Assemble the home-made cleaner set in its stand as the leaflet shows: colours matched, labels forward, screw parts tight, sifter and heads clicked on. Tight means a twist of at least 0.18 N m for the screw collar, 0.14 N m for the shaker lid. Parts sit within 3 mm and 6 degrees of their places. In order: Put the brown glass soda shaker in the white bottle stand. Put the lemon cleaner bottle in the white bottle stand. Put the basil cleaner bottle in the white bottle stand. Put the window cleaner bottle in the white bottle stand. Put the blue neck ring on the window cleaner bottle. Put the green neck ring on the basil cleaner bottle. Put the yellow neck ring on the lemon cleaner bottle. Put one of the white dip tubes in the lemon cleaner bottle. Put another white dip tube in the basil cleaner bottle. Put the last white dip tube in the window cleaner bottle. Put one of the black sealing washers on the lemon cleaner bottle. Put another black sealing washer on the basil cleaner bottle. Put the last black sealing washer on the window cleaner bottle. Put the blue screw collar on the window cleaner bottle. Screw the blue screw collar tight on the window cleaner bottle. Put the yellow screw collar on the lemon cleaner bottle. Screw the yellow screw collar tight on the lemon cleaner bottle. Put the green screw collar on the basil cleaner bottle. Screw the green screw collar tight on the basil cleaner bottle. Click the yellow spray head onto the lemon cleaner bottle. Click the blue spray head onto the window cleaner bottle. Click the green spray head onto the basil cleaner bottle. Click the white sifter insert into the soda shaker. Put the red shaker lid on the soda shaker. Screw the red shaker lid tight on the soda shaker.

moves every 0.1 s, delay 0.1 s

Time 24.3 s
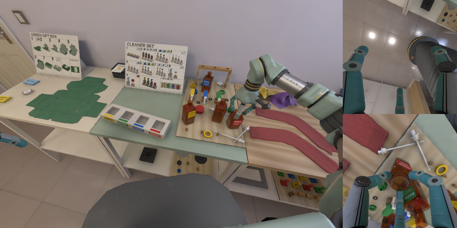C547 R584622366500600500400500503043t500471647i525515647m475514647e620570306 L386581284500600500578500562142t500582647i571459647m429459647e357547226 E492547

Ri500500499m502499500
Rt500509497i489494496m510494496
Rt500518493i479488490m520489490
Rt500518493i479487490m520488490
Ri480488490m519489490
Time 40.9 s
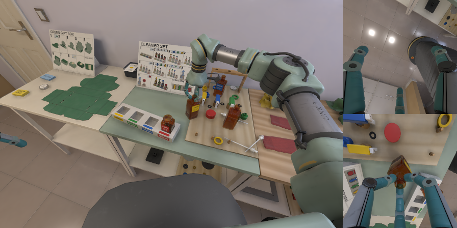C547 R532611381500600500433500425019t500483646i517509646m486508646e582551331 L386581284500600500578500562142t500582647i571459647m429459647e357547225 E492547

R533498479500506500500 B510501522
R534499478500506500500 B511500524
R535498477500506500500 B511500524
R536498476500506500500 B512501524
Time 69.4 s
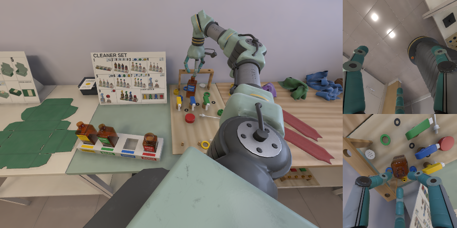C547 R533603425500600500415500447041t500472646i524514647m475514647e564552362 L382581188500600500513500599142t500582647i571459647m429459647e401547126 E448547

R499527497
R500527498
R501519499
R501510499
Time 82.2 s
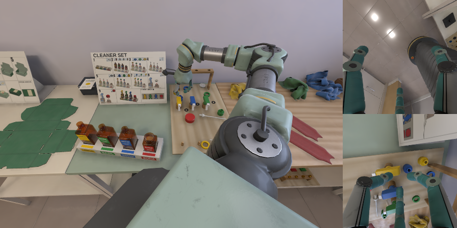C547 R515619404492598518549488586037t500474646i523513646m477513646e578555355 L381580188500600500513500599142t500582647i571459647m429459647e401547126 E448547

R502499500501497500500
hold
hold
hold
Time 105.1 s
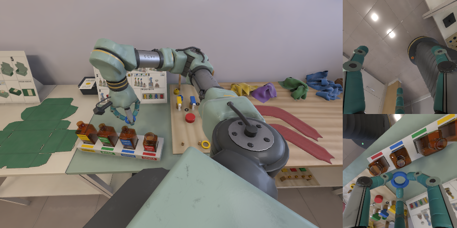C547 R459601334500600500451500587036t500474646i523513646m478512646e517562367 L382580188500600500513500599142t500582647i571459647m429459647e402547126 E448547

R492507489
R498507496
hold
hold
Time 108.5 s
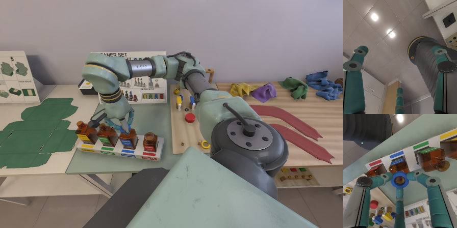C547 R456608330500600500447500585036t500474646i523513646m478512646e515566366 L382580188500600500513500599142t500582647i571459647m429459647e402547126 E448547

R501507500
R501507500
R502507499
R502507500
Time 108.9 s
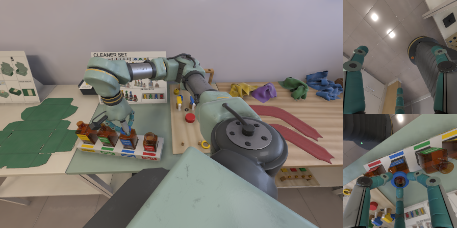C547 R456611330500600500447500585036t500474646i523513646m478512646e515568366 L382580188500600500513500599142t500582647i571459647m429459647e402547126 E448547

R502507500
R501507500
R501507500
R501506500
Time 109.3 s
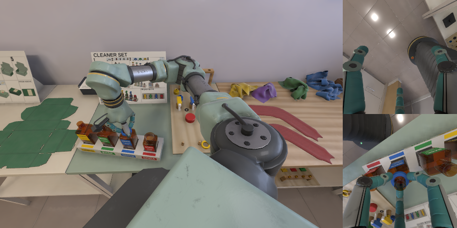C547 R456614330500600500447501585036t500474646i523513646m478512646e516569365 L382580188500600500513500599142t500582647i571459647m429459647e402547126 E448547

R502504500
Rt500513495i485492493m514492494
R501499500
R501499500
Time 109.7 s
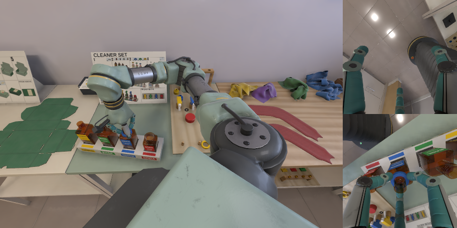C547 R456615330500600500447500585036t500474646i523513646m478512646e516570366 L382580188500600500513500599142t500582647i571459647m429459647e402547126 E448547

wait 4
Rt500509497i489494496m510494496
Rt500503499i497498499m503498499
Rt500499500i501500500m499500500
Rt500498500i502501500m498501500
Rt500497500i503501500m497502500
Rt500496500i504502500m496503500
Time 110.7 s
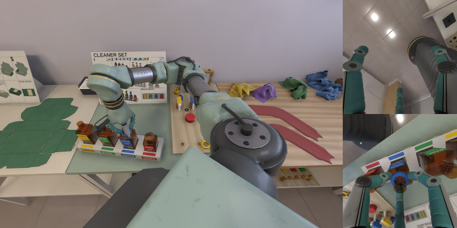C547 R456615330500600500447500585041t500471646i525514646m476514646e516569365 L382580188500600500513500599142t500582647i571459647m429459647e402547126 E448547

Rt500494500i506503500m494504500
Ri504503500m493504500
Rm496503500
Rm499501500
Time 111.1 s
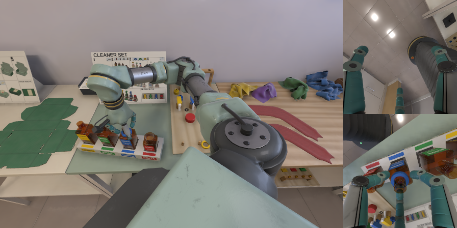C547 R456615330500600500447500585054t500466646i530517646m469518646e516569365 L382580188500600500513500599142t500582647i571459647m429459647e402547126 E448547

R502495500
R503482501500501500500
R506467504500506500500
R517457514500519500500
R530456526500534500500
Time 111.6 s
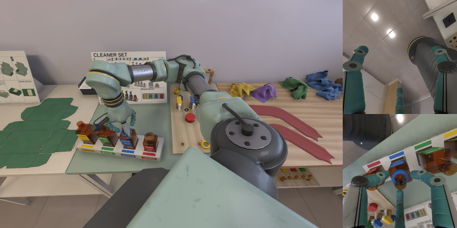C547 R457609331500600500449500586054t500466646i530517646m470518646e517565366 L382580188500600500513500599142t500582647i571459647m429459647e402547126 E448547

R543465538500550500500
R552476546500560500500
R556484550500566500500
R557488551500568500500
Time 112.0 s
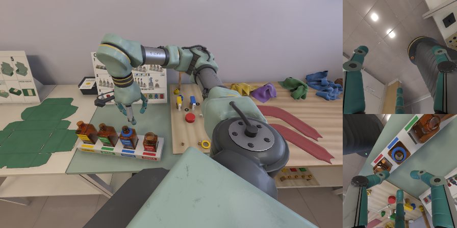C547 R470598343500600499500501600054t500466646i530517646m470518646e535560368 L382580188500600500513500599142t500582647i571459647m429459647e402547126 E448547

R557489551500568500500
R558490551500568499500
R558492551500568499500
R558494551500569499500t500499500i501500500
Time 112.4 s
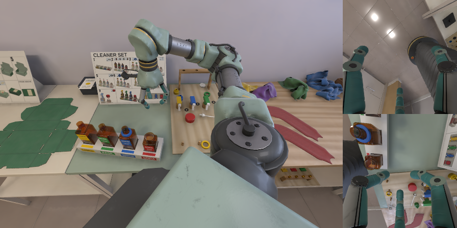C547 R487595359499600499568501573054t500466646i530517646m470518646e556559365 L382580188500600500513500599142t500582647i571459647m429459647e402547126 E448547

R558496551501569499500
R558499551501569499500
R558502551501568499500
R557505551501568500500
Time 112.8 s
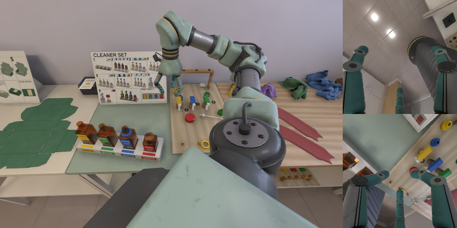C547 R505594376500600499600500506055t500465646i531517646m470518646e572556359 L382580188500600500513500599142t500582647i571459647m429459647e401547126 E448547

R557507551501568500500
R558510550501568500500m499500500
R558512550500568499500
R558515550500569499500
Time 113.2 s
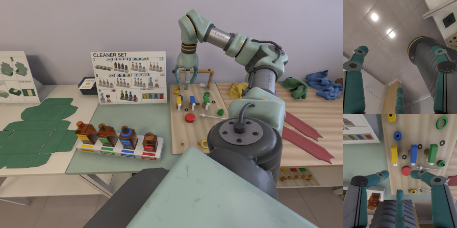C547 R523597393499600499577500436055t500465646i531517646m470518646e581554354 L381580188500600500513500599142t500582647i571459647m429459647e401547126 E448547

R557517551501569499500
R557519551501569499500
R557520551501568499500
R556523549501567500500t500499500
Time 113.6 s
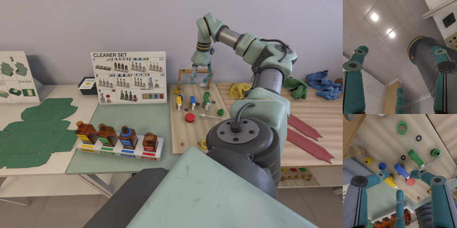C547 R541603409500600499511499401055t500465646i531517646m469518646e581554353 L381580188500600500513500599142t500582647i571459647m429459647e401547126 E448547

R552530546501563499500
R546539540501556499500
R534548529501541499500
R522552519501527499500
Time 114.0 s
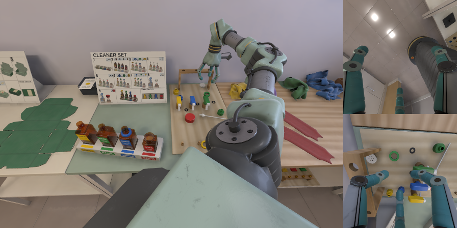C547 R557613424500600499446499416056t500464646i531517646m469518646e575559357 L381580188500600500513500599142t500582647i571459647m429459647e401547126 E448547

R511549509
R504542503501506500500
R501531500
R500521499
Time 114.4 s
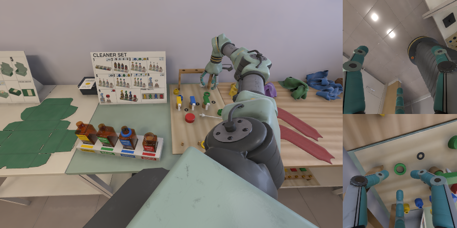C547 R561629428500600500432500426056t500464646i531517646m469518646e571564358 L381580188500600500513500599142t500582647i571459647m429459647e401547126 E448547

R500512499
hold
hold
hold
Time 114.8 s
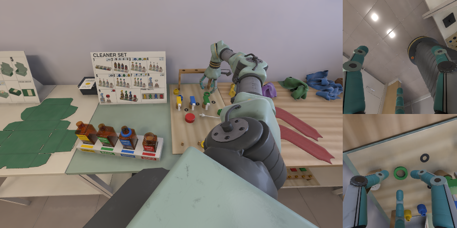C547 R561633428500600500432500427056t500464646i531517646m469518646e571566358 L381580188500600500513500599142t500582647i571459647m429459647e401547126 E448547

hold
R500498498
hold
R499504498
R498514497
R497523497
R498527498
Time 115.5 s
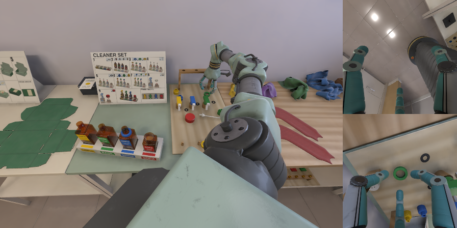C547 R561636428500600500432500426056t500464646i531517646m469518646e570567358 L381580188500600500513500599142t500582647i571459647m429459647e401547126 E448547

R499522498
R500513499
hold
hold
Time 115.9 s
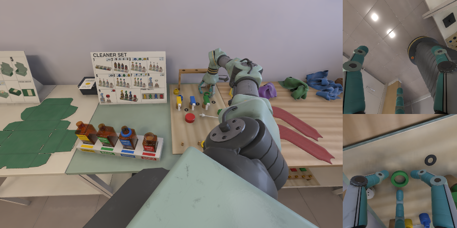C547 R560643427500600500432500427056t500464646i531517646m469518646e569570359 L381580188500600500513500599142t500582647i571459647m429459647e401547126 E448547

R500498498500500499500
hold
Rt500505500i496498500m504498500
hold
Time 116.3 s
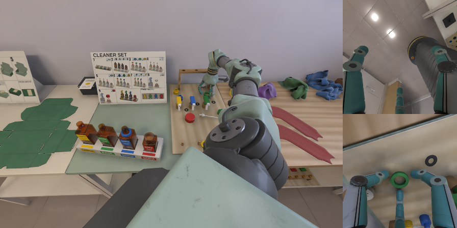C547 R560643427500600500432500427056t500464646i531517646m469518646e568570359 L381580188500600500513500599142t500582647i571459647m429459647e401547126 E448547

Rt500505500
Rt500505500i496498500m503498500
Rt500505500i496498500m503498500
Rt500505500m503498500
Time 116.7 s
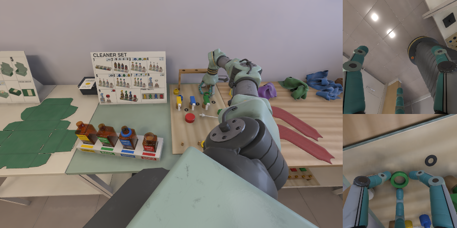C547 R560643427501600500432500427044t500471646i526515646m473515646e569570359 L381580188500600500513500599142t500582647i571459647m429459647e401547126 E448547

Rt500505500i496498500m503498500
Rt500505500i496498500m503498500
Rt500499500i501500500m504498500
R500499499t500504498i496497498m504498498
Rt500509496i489493495m510494496
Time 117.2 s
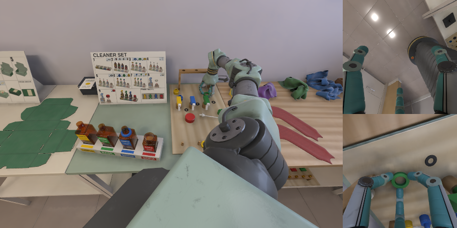C547 R560643427501600500432500427039t500474647i524514647m476514647e569570359 L381580188500600500513500599142t500582647i571459647m429459647e401547126 E448547

Rt500511496i487493495m510494496
Rt500509497
Ri489493496m510494496
hold
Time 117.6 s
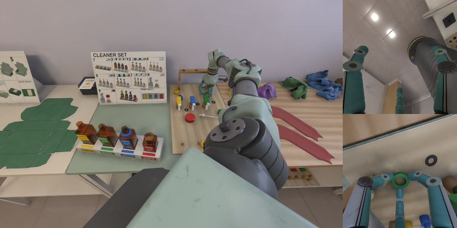C547 R560643427501600500432500427036t500475646i523514646m477513646e568570359 L381580188500600500513500599142t500582647i571459647m429459647e401547126 E448547

hold
R500498498
R499498497
hold
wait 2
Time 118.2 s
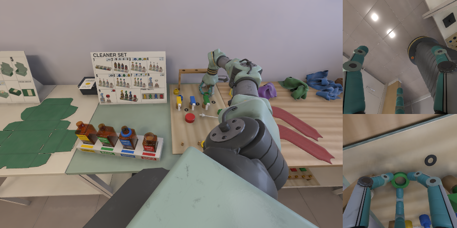C547 R560643427501600500432500427036t500475646i523514646m477513646e569570359 L381580188500600500513500599142t500582647i571459647m429459647e401547126 E448547

R500495499
R500483499
R499467498
R494453494
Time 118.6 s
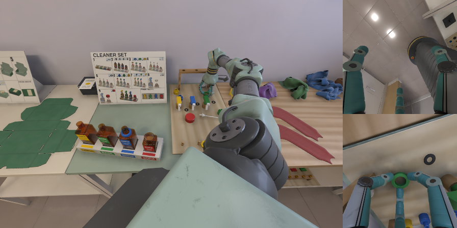C547 R560639427501600500432500427036t500475646i523514646m477513646e570568358 L381580188500600500513500599142t500582647i571459647m429459647e401547126 E448547

R486445487
R471449476
R457457466500501500500
R445470458t500510496i488492494m512493495
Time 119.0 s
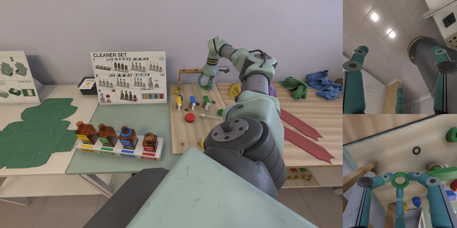C547 R552624422501600500432501427036t500475646i523513646m477513646e577560356 L381580188500600500513500599142t500582647i571459647m429459647e401547126 E448547

R438478453t500511496i486491494m513492494
R435484451500501501500t500513495i484490493m515491493
R435486451499502501500
R435487451
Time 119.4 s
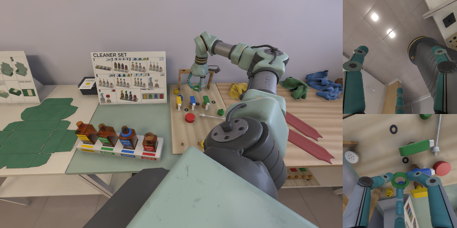C547 R533618407501600501431501428035t500476646i522513646m477513646e580557355 L381580188500600500513500599142t500582647i571459647m429459647e401547126 E448547

R435488451499502501500i485491493
R435487451t500511496i487492494m512493495
R435487451t500508497i490493496m510494496
R435487451500501500500e461519517
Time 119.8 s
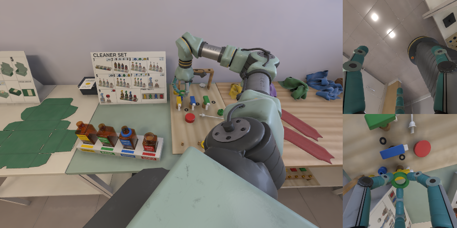C547 R512614392500600500430501429036t500475646i522513646m477513646e573561358 L381580188500600500513500599142t500582647i571459647m429459647e401547126 E448547

R435487451t500509497e454517518
R435487451500501500500
R435486452500501501500
R435487452499502501500e438506516
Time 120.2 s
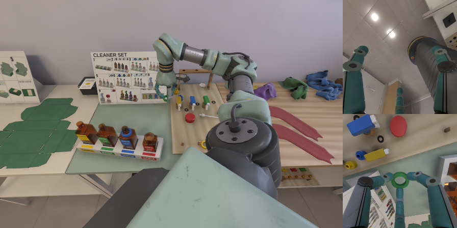C547 R491610376501600501429501430036t500475646i523513646m477513646e558567363 L382580188500600500513500599142t500582647i571459647m429459647e401547126 E448547

R435487452e436498514
R435487451e434490512
R436486451500501500500e431488508
R436486452e429486504
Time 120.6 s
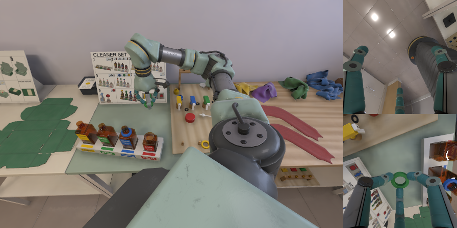C547 R470606361500600500428500431036t500475646i523513646m477513646e538565367 L382580188500600500513500599142t500582647i571459647m429459647e402546126 E448547

R436486452500501500500
R437487453500501501500
R439488454e427489489
R444489457500501501500
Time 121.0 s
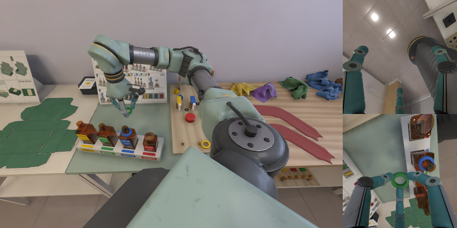C547 R450603346501600500427501432036t500475646i523513646m477513646e515562366 L382580188500600500513500599142t500582647i571459647m429459647e402547126 E448547

R450490462
R459494469500501500500
R468498476i489495495m509494496
R480504484
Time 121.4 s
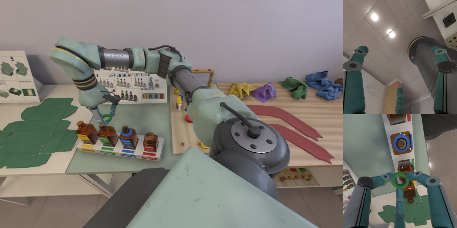C547 R435601335501600500426501432036t500475646i523513646m477513646e498559361 L382580188500600500513500599142t500582647i571459647m429459647e402547126 E448547

R490508491
hold
R501504499
R501501500500500501500
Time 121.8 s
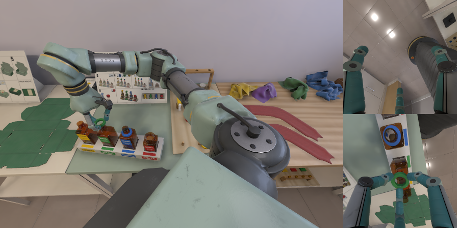C547 R432603333501600500426501433036t500475646i522514646m476513646e495561360 L382580188500600500513500599142t500582647i571459647m429459647e402547126 E448547

hold
Ri491493496m511494496
hold
hold
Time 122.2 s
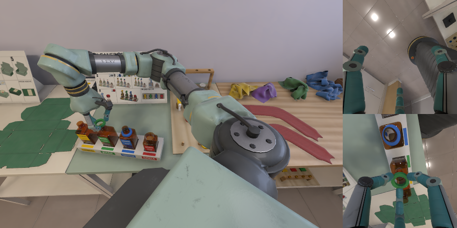C547 R432603333500600500426500433036t500475646i522513646m476513646e495561360 L382580188500600500513500599142t500582647i571459647m429459647e402547126 E448547

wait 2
R503499501
hold
R503499501
hold
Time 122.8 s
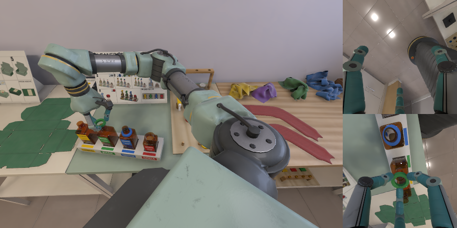C547 R433603333500600500426500433036t500475646i522513646m477513646e495561360 L382580188500600500513500599142t500582647i571459647m429459647e402547126 E448547

R502499501
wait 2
R502500500
R502502501
R502504501
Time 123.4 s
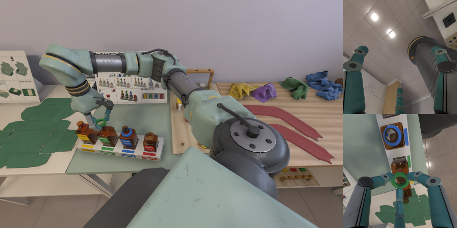C547 R433604333500600500426500433036t500475646i522513646m477513646e496561360 L382580188500600500513500599142t500582647i571459647m429459647e402547126 E448547

R501506501
R501507501
R501507500
R502507500
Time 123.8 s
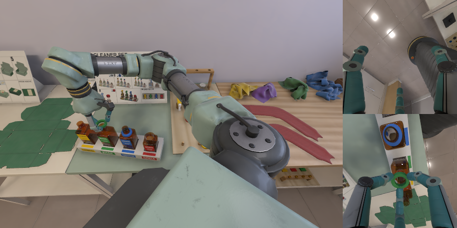C547 R433606333500600500426500433036t500475646i522513646m477513646e496563360 L382580188500600500513500599142t500582647i571459647m429459647e402547126 E448547

R502506500
R502507500
R502507500
R502507500
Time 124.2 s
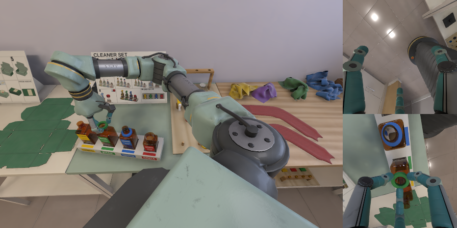C547 R433608333500600500426500433036t500475646i523513646m477513646e496565360 L382580188500600500513500599142t500582647i571459647m429459647e402547126 E448547

R502507500
R501506500
R501506500
R501506500i490495497
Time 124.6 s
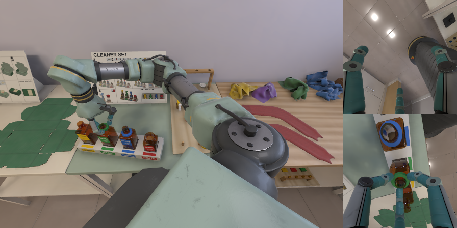C547 R433611333500600500426500433036t500475646i523513646m477513646e496566360 L382580188500600500513500599142t500582647i571459647m429459647e402547126 E448547

R502507500
R502507500
R502507500
R501507501
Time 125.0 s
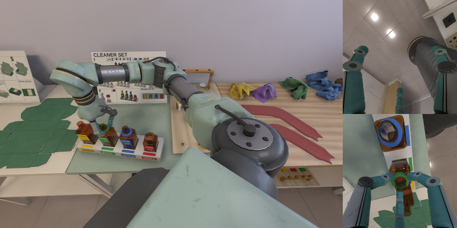C547 R433614333500600500426500433036t500476646i523514646m477513646e497568360 L382580188500600500513500599142t500582647i571459647m429459647e402547126 E448547

R501505501
R501503501
R501499500t500510496i488492495m512492495
Rt500511496i487492495
Rm513492495
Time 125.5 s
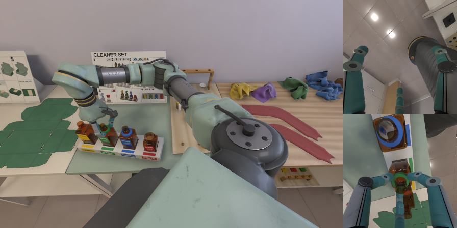C547 R433615334500600500426500433036t500476646i522513646m477513646e497569360 L382580188500600500513500599142t500582647i571459647m429459647e402547126 E448547

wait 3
Rt500509496i489494495m511493495
Rt500504498i495497498m505497498
Rt500499500i501500500m499500500
Rt500498500i502501500m498501500
Rt500497500i503502500m497502500
Rt500496500i503502500m497502500
Rt500493500i506504500m495503500
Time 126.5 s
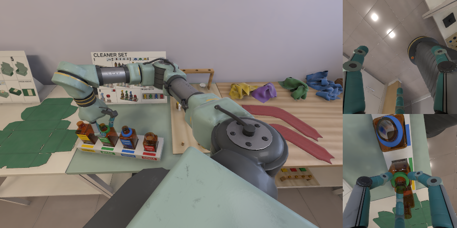C547 R433615333500600500426500433041t500472646i525515646m474514646e497569360 L382580188500600500513500599142t500582647i571459647m429459647e402547126 E448547

Ri507504500m497502500
hold
Ri502501500
R502498500i499499500
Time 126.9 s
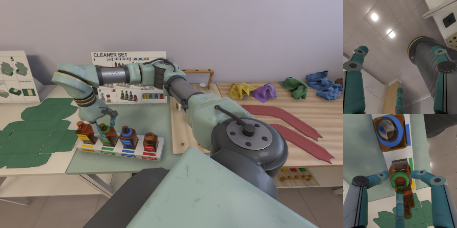C547 R433615333500600500426500433054t500466646i531518646m471517646e497569360 L382580188500600500513500599142t500582647i571459647m429459647e402547126 E448547

R503489500
R505478500
R516468500
R530464500
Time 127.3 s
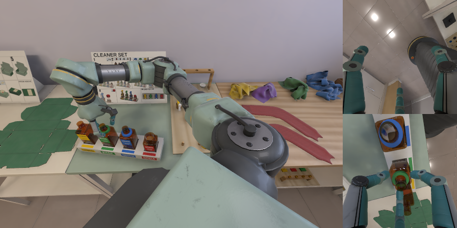C547 R434610333500600500426500433052t500466646i530517646m471517646e497565360 L382580188500600500513500599142t500582647i571459647m429459647e402547126 E448547

R545467500499499500500
R553473500
R550480500
R542485499
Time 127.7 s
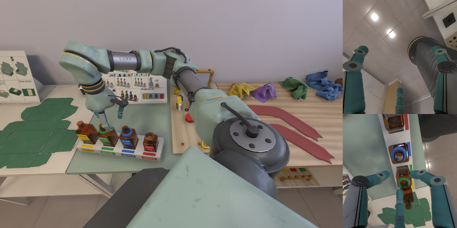C547 R448601334500600500427500432052t500466646i530517646m471517646e509561365 L382580188500600500513500599142t500582647i571459647m429459647e402547126 E448547

R527490499
hold
hold
R502499500500499500500
